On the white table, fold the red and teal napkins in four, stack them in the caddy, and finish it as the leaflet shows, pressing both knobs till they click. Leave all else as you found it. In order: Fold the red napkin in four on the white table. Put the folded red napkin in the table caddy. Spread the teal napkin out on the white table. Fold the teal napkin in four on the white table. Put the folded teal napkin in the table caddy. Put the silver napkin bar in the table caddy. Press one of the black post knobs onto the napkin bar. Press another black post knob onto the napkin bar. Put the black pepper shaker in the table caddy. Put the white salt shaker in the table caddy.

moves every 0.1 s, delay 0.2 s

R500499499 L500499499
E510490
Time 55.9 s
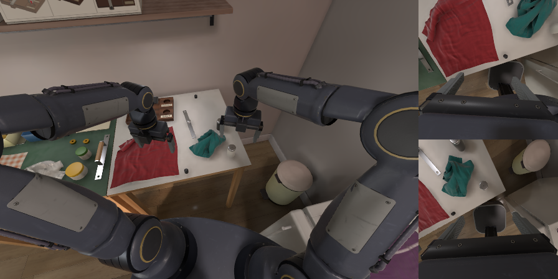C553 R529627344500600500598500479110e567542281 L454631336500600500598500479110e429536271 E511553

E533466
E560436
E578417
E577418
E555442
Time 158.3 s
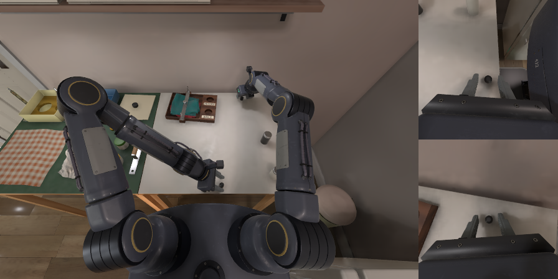C558 R551678434487587548597500525044e563597333 L515678304557582494490500400044e424579324 E500557

Le500503501
hold
R500499499500500500460 L501501499500500500460
R500499499500500500460 L500501499500500500460
R500499499500500500460 L500501499500500500460
hold
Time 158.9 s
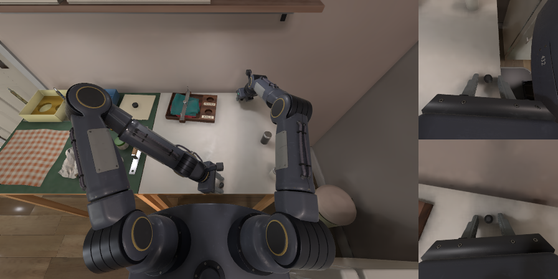C558 R551679434487587548597500525044e563598333 L515679304557582494490500400044e424582326 E500557

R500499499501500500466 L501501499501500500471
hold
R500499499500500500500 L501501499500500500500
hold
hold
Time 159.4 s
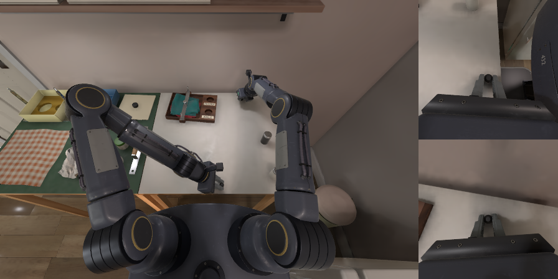C558 R551679434488586549597500525018e563598333 L515679304557582495490501401018e424582326 E500557

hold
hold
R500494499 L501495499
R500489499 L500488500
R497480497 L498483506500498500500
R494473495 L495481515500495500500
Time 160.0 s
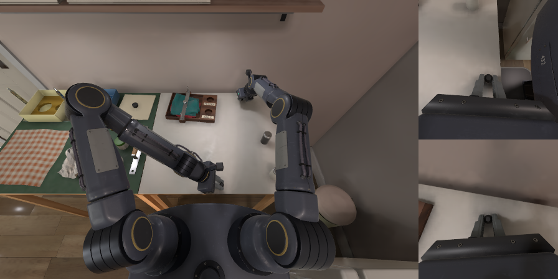C558 R551677434487587549597500525018e563596332 L515677304557582495490500400018e424578324 E500557

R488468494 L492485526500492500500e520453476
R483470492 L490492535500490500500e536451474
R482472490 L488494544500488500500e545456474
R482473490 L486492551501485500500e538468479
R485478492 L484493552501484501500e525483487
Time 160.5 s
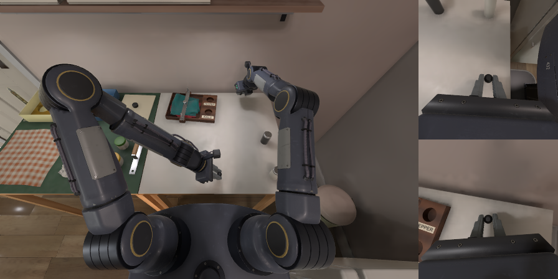C558 R545664431487586549597500525019e561583329 L512671317558582502503500400018e437555311 E500557

R489485494 L482494553500484501500e516493494
R494492497 L482494554500483500500e513497498
R498496498 L483494553500483500500e513500501
L483494553500483500500e514502503
L483494552501484500500
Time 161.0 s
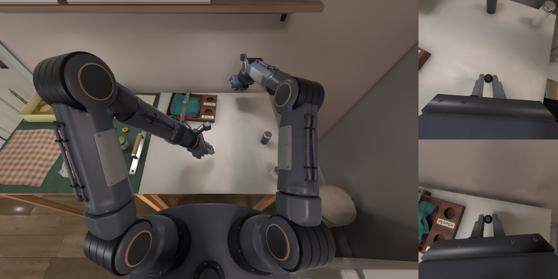C558 R539656429487587548597500525018e558578327 L503667346554582518532500405018e447550307 E500557

L483494553501483500500
L483493553501483500500
L484493551500483500500
L483494552500483500500
L483494553501483500500
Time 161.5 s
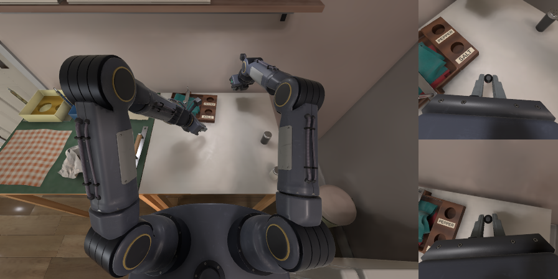C558 R539656429487587549597500525018e558578327 L494664378545582536562500422018e457553310 E500557

L482493553501483501500
L482493552501483501500
L483493551500484500500e519526516
L482493551500484499500
L481494552501483500500
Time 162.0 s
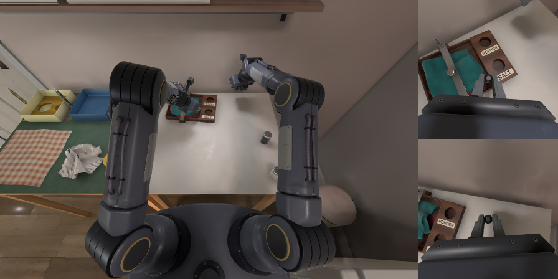C558 R539656428487587549597500525018e558577327 L485661407531582547583500444018e470564317 E500557

L482494551501484500500
L482493550501484500500
L483494547501485500500
L487495538501488499500
L490498527501492499500
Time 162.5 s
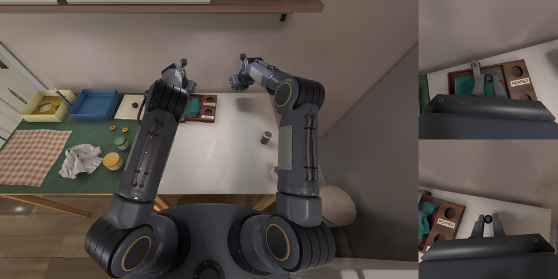C558 R539656428487587549597500525018e558577327 L476658432517582554595501468018e475586328 E500557

L494503513501496500500
L498505503
hold
hold
hold
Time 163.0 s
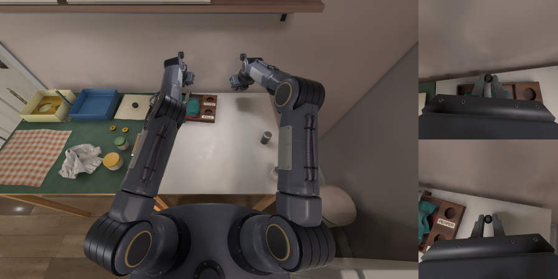C558 R539656428487587549597500525018e558577326 L473659442512582556598501478018e471597332 E500557

hold
L499499499
hold
L499499499
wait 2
L498503497
L498506496
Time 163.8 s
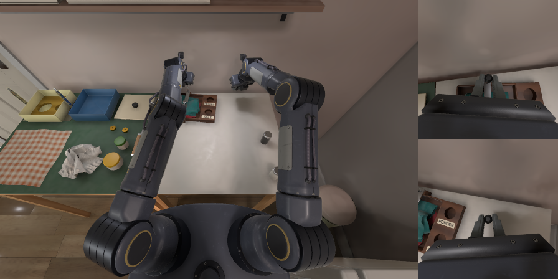C558 R539656428487587549597500525018e558577327 L473659443512582556598501478018e471597332 E500557

L499507496
L500507497
L499507498
L499506499
hold
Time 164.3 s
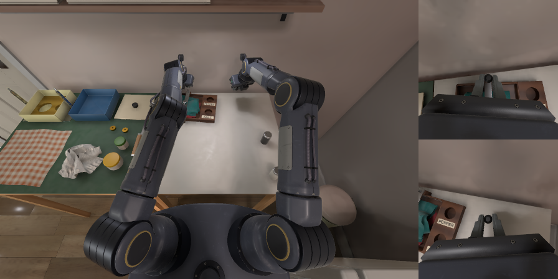C558 R539656428487587549597500525018e558577327 L472662442512582556598501478018e471598332 E500557

hold
L499499498
hold
hold
L499502498
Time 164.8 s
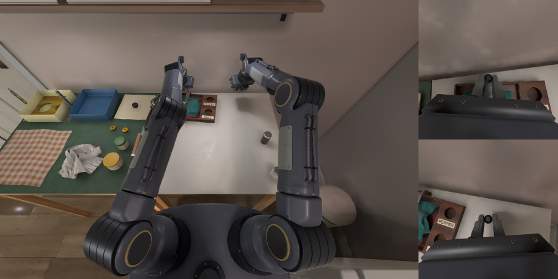C558 R539656428487587549597500525018e558577327 L472664442512582556598501478018e471598332 E500557

L499506498
L499511498
L499516498
L499521498
L499525498
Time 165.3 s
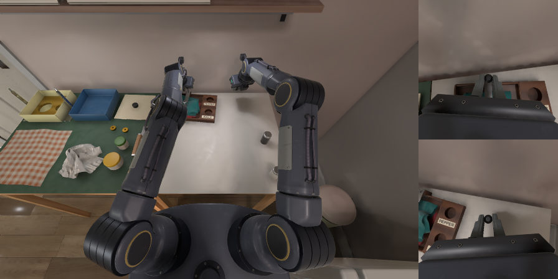C558 R539655429487586549597500525018e558578328 L472664443512581558597501478018e471599333 E500557

L499529498
L498532498
hold
L498531497
hold
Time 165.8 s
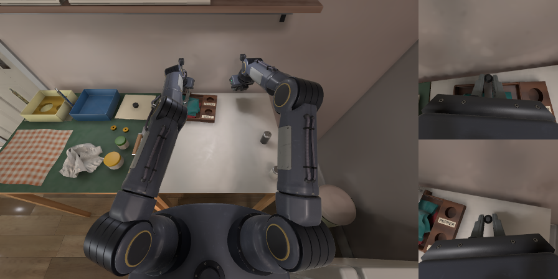C558 R539656430487586549597500525018e558578329 L473666444513579560598501478019e471600334 E500557

hold
hold
L499522497
L499519497
L499513497
L499507497
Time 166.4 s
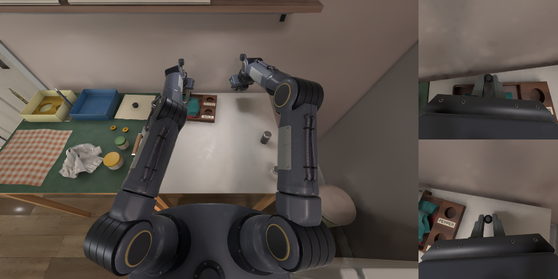C558 R539655429487586549597500525018e558578328 L473666444513580559598501478018e471600334 E500557

L499503497
L499500497497500500514
hold
hold
hold
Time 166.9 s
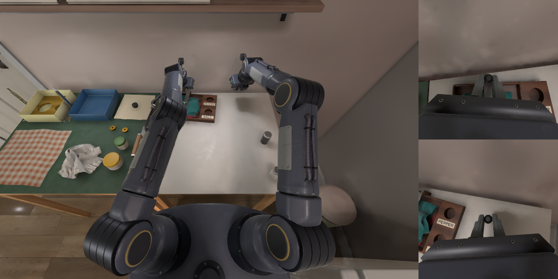C558 R539655428487587548597500525018e558578327 L473666442513581557597500478018e471600332 E500557

hold
hold
hold
hold
hold
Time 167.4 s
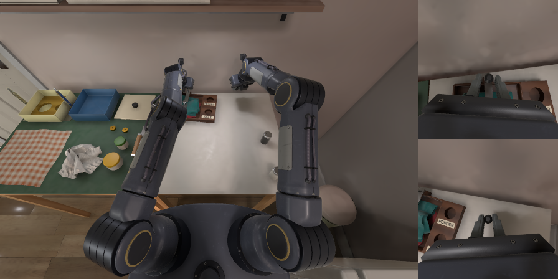C558 R539655428487587549597500525018e558577327 L472666442513582556598500478032e471600332 E500557

L500499498
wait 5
L500499498
hold
hold
hold
R494499496 L500493498
R487499492 L500485498
R475499486 L497473497500499500500
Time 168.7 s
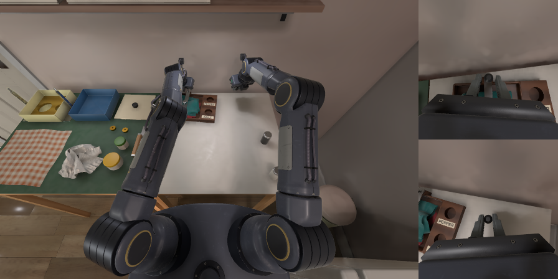C558 R539656428487587549597500525018e558577326 L472666442513582556598500478032e471599332 E500557

R465500481 L492466494
R456500477 L480467485499497500500e498467491
R453499475 L467473475499495500500
R452499475 L460480469498494500500
R451500474 L456485466498494500500
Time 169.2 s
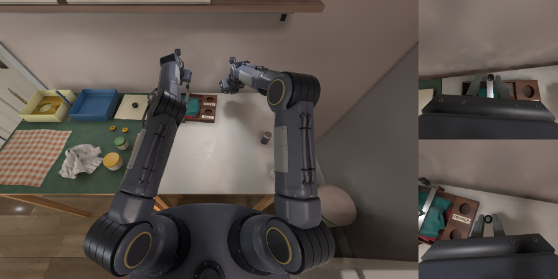C558 R522656420487586549597500525018e547569322 L466651438511582556598500481032e471584328 E500557

R452501474 L455488467498494500500
R452500475 L455488467498493500500
R452500475 L455488466498493500500
R453500475 L456487467498493500500e484477487
R453500475 L456487467497493501500e483480487
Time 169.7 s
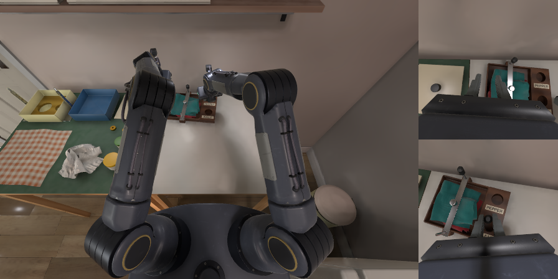C558 R495656407488587549597500525018e528565316 L442644421504584554600499493032e467566319 E500557

R453500475 L456487467497493501500e484482488
R460499479 L459489469498494500500e486486490
R468501482 L463490472498495500500e487488491
R482504489 L475493480498496500500
R492506495 L484494487
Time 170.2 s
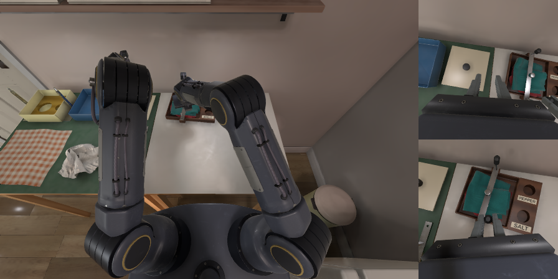C558 R470656394488587549597500525018e513565308 L417637403498586550600499506032e458555313 E500557

L494497494
hold
L501499499
hold
R501500499
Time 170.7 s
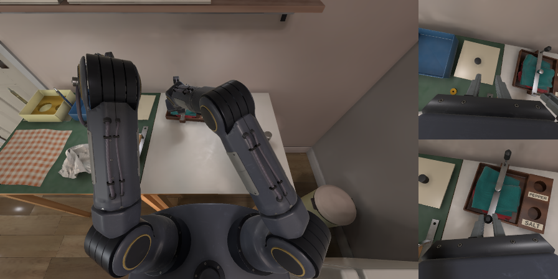C558 R467658393487587549597500525018e511567308 L413636399497587549600499508032e456554311 E500557

hold
R502500499 L502499500
hold
hold
L502498499
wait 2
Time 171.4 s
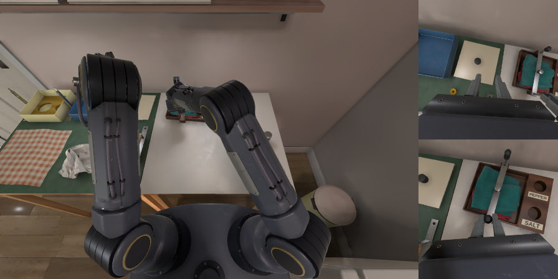C558 R467659393487587549597500525018e511567308 L413636400497587549600499508032e457554311 E500557

R500503499
R500507498
R500509498
R501508499
R501506499
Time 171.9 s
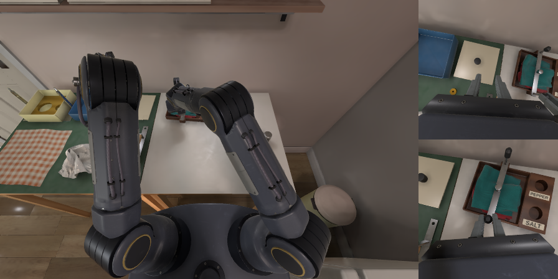C558 R467661393488587548597500525018e510568309 L413636400497587549600499508032e457554311 E500557

R501505499
R501503499
hold
hold
hold
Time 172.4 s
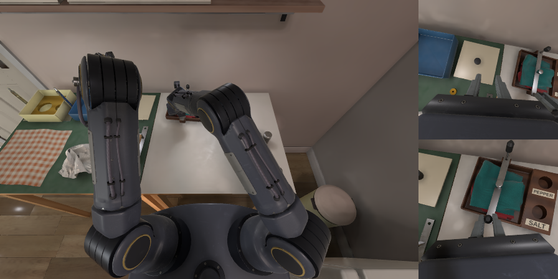C558 R467664393487587549597500525018e510569309 L413636400497587549600499508032e457554311 E500557

hold
R501498499
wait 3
R501502499
R501505499
R501508499
R501512499
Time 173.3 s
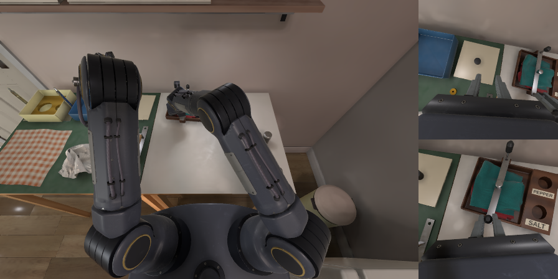C558 R467664393487586549597500525018e509569309 L413636400497587549600499508032e457554311 E500557

R501516499
R501520499
R501522499
R501525499
hold
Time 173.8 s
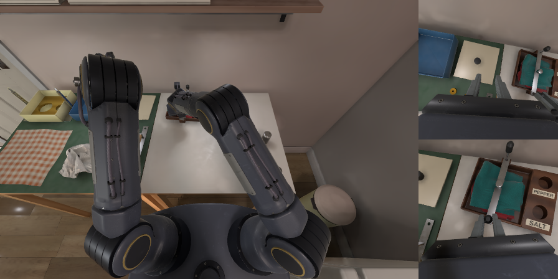C558 R467664394487585550597500525018e508570310 L413636401497587550600499508032e456554313 E500557

R502525499
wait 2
R501522499
R501518499
R501512499
R501506499
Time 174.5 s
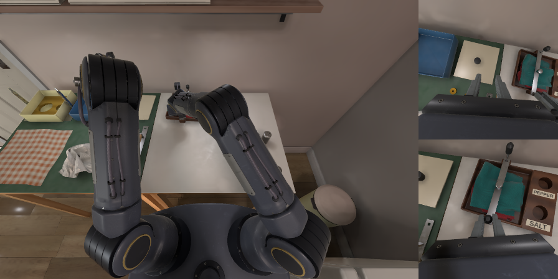C558 R467664394487585551597500525018e508570310 L413636401497587550600499508032e456554313 E500557

R501502499
R501499499498500499514
hold
hold
hold
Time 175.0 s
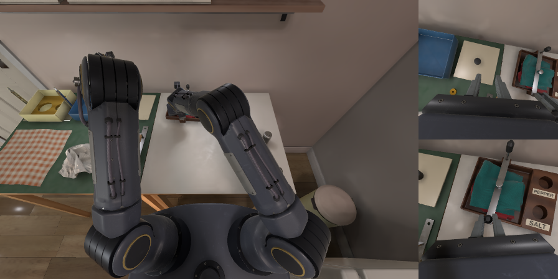C558 R467664393488586549597500525018e509569309 L413636400497587549600499508032e457554311 E500557

R501499499
hold
hold
hold
R501492499500500500540
R502485499
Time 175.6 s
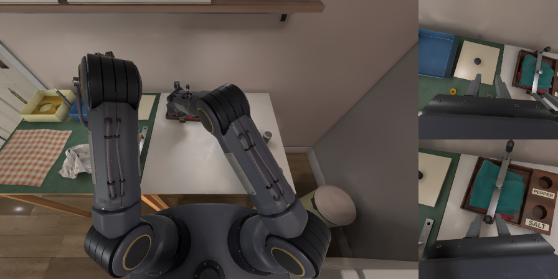C558 R467664393488587548597499525032e509570309 L413636400497587549600499508032e457554311 E500557

R505478498
R512475496
R527481492
R542490487
R551498485
